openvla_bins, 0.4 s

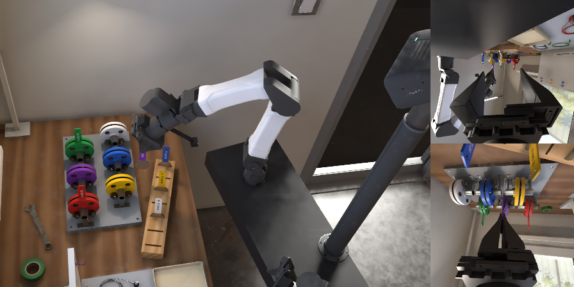R -212 20 1501, -73 43 53, 3 79 -61, 2. L 123 366 1321, -73 -25 64, -60 68 -41, 75. Camera 1384, 13 -62 -77

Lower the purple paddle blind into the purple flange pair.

65 114 94 130 114 110 0 128 128 128 128 128 128 255
